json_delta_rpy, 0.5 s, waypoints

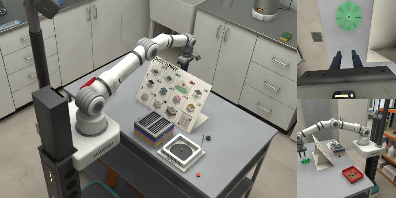R 801 -1 984, 0 1 -100, -100 -6 0, 29. Base. Camera -716 -1026 2283, 58 50 -65, 68 -73 6

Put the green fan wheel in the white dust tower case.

{"arm": {"position": {"x": -11.6, "y": -94.2, "z": -64.7}, "rotation": {"roll": -0.2, "pitch": 0.0, "yaw": 0.0}}}
